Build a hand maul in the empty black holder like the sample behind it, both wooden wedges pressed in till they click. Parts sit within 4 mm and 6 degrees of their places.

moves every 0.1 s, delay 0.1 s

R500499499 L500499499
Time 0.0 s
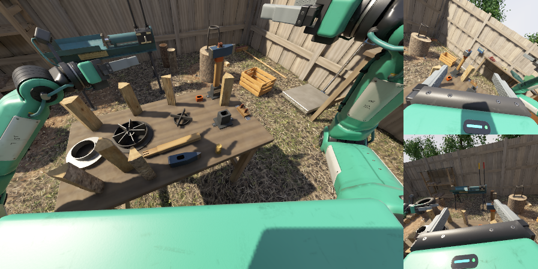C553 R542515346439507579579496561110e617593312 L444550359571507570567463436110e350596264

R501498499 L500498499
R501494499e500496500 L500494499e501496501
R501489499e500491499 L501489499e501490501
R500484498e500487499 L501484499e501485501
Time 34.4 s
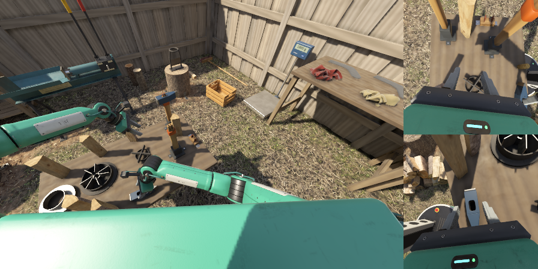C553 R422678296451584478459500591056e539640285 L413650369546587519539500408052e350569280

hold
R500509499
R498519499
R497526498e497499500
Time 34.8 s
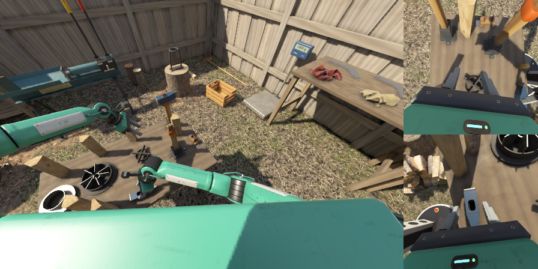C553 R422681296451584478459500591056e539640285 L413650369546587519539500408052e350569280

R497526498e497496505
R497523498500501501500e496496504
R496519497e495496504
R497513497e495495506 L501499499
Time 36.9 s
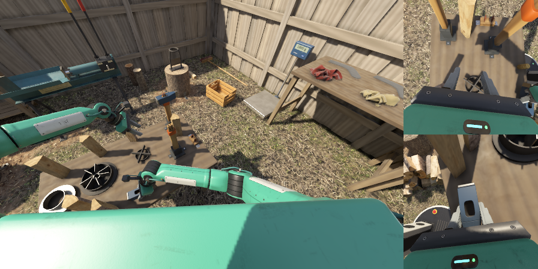C553 R419687295450584478460500592038e538637290 L413650369546587519539500408052e350569280

R502495500
R505487505
R509477511
R514465518501499500500
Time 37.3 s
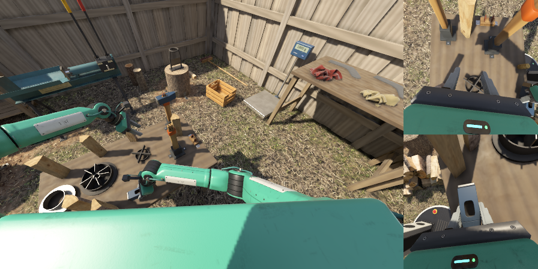C553 R420686295450584478460500592038e539636290 L413650369546587519539500408052e350569280

R517457523
R518452525
R519451526e511487520
R520450526500499500500
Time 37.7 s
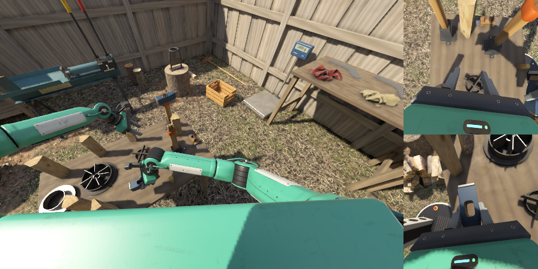C553 R426671304451584478459500591038e544632299 L413650369546587519539500408052e350569280

R521449527
R521449527501499501500 L501498499
R522450527501499501500
R523452526501498500500
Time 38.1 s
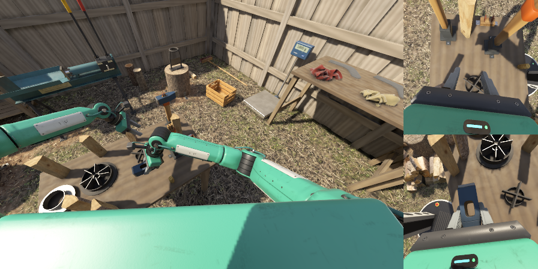C553 R434651316451584478458499591038e550625307 L413650369546587519539500408052e350569280

R523452528501498500500
R523453529501498500500e509479518
R525454531501498500500
R526457533500497501500
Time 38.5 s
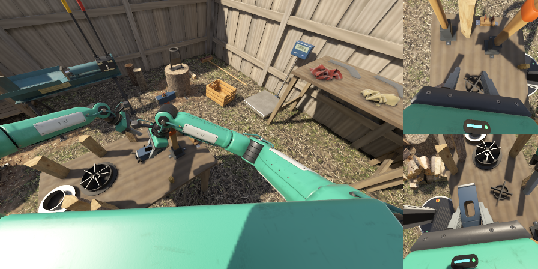C553 R443632327451584478456498590038e555616316 L413650369546587519539500408052e350569279

R526462537499496501500
R525473542499495501500
R521483543499494502500
R517495541498495502500
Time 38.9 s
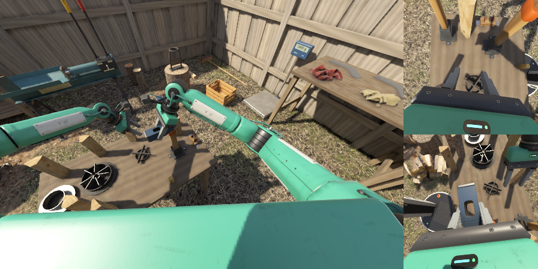C553 R453618342452584474450499587038e559606322 L412650369546587519539500408052e350569279

R513503536499497501500
R509506527
R506503518500500500500
R504500507
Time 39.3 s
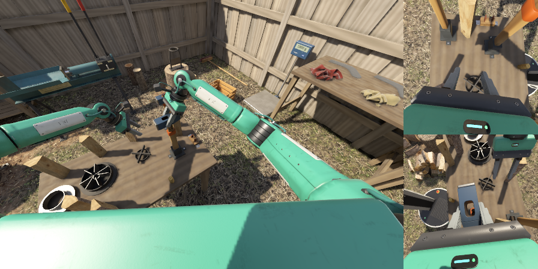C553 R458620358452582470446500584038e559601325 L412650369546587519539500408052e350568279

R502497501
hold
R502496499
hold
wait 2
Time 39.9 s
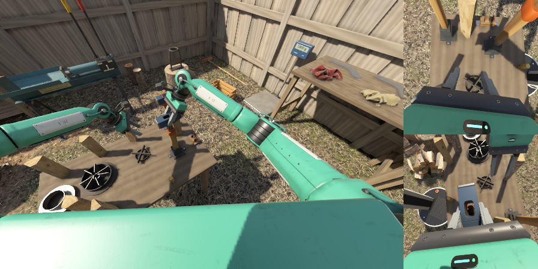C553 R459620360452582469446500584038e559601325 L412650369546587519539500408052e350568279

R502495498
hold
hold
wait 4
R503501499e498505497
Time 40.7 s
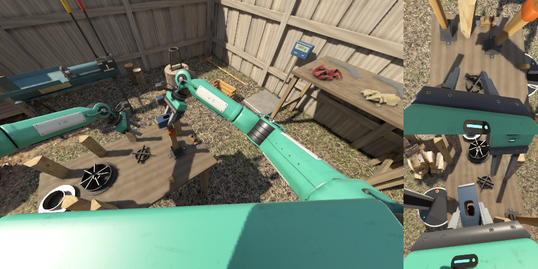C553 R459620360452582469446500584038e559601325 L412650369546587519539500408052e350569279

R505507498501500501500e499508496 Le502498504
R504509498e500507496
R503507499e500503498
R502509499e498503498
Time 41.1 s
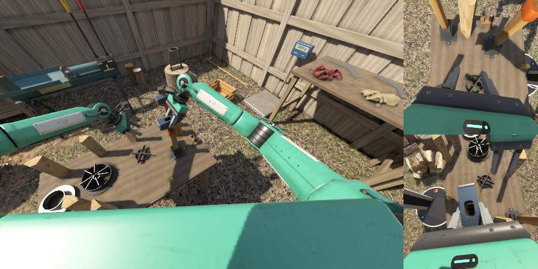C553 R459624359452582470446499584038e559604324 L412650369546587519539500408052e350568279

R502513499e498504498
R501516499
R502516499
R502511499
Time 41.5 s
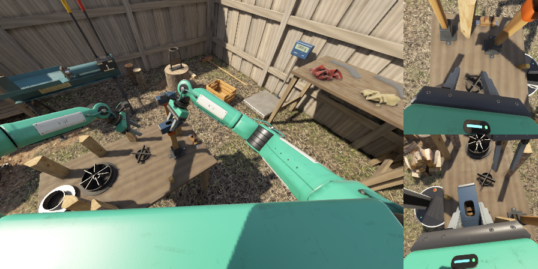C553 R460632360452582470446499584038e560607322 L412650369546587519539500408052e350568279

R502505499
R502500499
hold
R501500499
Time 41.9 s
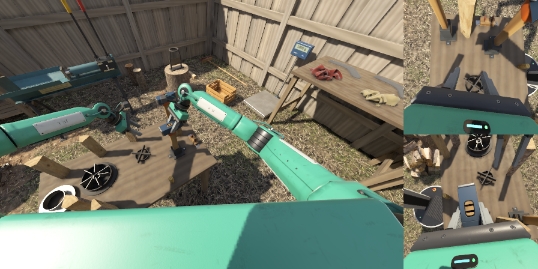C553 R460635360452582470446499584038e560608322 L412650369546587519539500408052e350568280

hold
R501502498500500500518
hold
hold
hold
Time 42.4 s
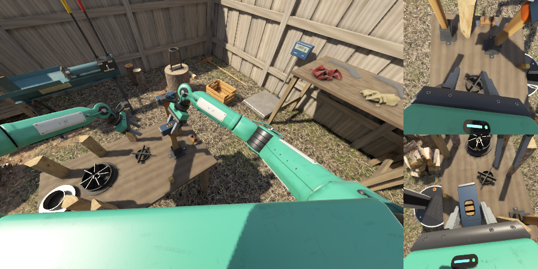C553 R460635360452583470446499584056e560608322 L412650369546587519539500408052e350568280

R502497500
R505487502500501500500
R509473505500503500500
R515458510500507500500
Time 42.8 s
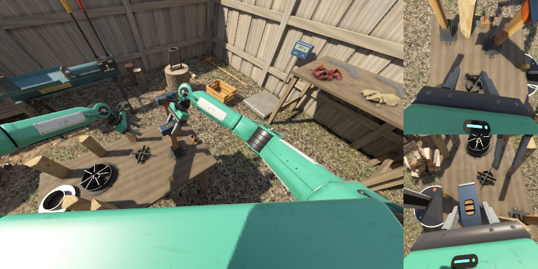C553 R461632360452582470447500585056e561606323 L412650369546587519539500408052e350568280

R520449513500510499500
R525447515500513498500
R527451515500516498500e517482508
R529465514499520497500e520490503
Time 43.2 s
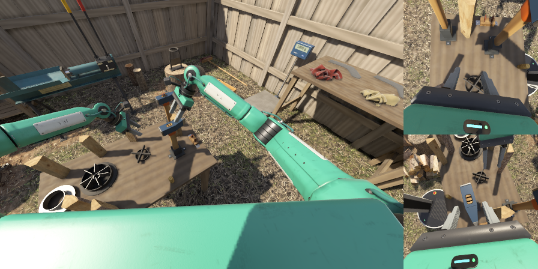C553 R469612366449583479461500592056e569598327 L412650369546587519539500408052e350568280

R528483511499522497500
R527506508499524497500
R526525506499526497478
R524543504499527497500
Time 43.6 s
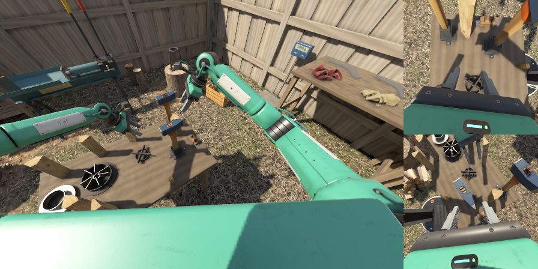C553 R480608371448585495494503600056e580601324 L412650369546587519539500408052e350568280

R520555502499526497500e520531477
R517561501499525497500e514533475
R514562501500525497500e509531476
R512562502500526496500e504529477
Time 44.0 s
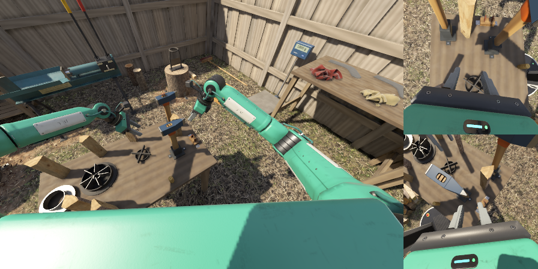C553 R487628373452587510527504596034e586611316 L412650369546587519539500408052e349568280

R510562504499526497500e497527478
R506561507499527497500e489525481
R502560508499527497500e482524483
R498555506500524497500
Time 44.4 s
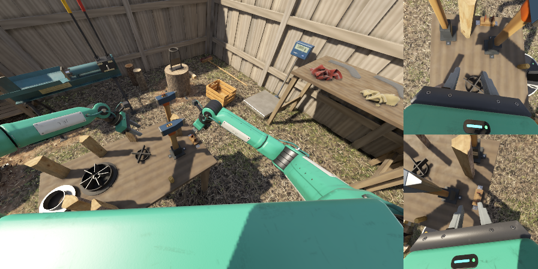C553 R492658375466590527566502575034e583625305 L412650369546587519539500408052e349568280

R496547505500520497500
R495534502500515498500
R496522500500509499500
R498510499
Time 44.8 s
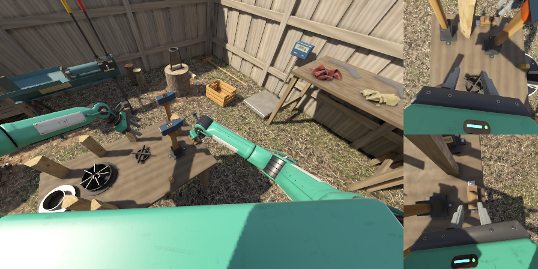C553 R490677377477591534583500556034e576631301 L412650369546587519539500408052e350568280

R500502500
hold
hold
hold
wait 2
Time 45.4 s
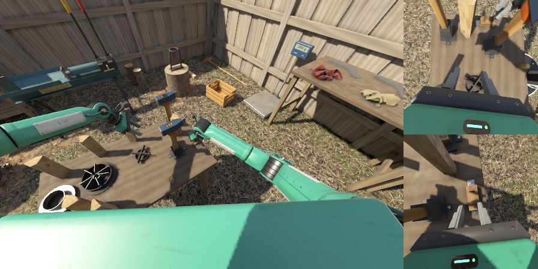C553 R489678377478591534584500554034e576631301 L412650369546587519539500408052e350568280

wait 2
R503507501500501500500
R504515503500502500500
R503518503500502500500
R502515502
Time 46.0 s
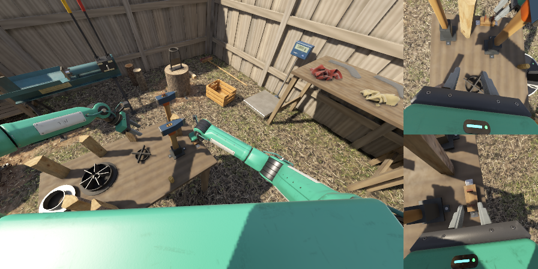C553 R490684379479591535585500553034e575631300 L412650369546587519539500408052e350568280

R501511501
R500507500
hold
hold
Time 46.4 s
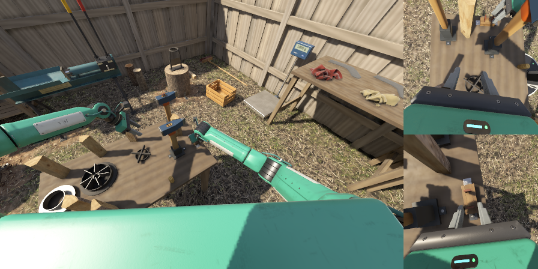C553 R490687379479591535585500553034e574632300 L412650369546587519539500408052e350568280

hold
R501499499500500500466
hold
hold
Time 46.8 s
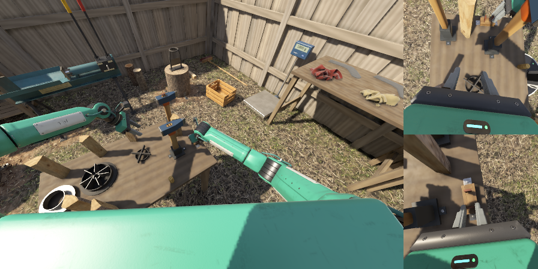C553 R490687379479591535585500553016e574632300 L412650369546587519539500408052e350568280

hold
R501495499
R501488499
R501482500
R501481499
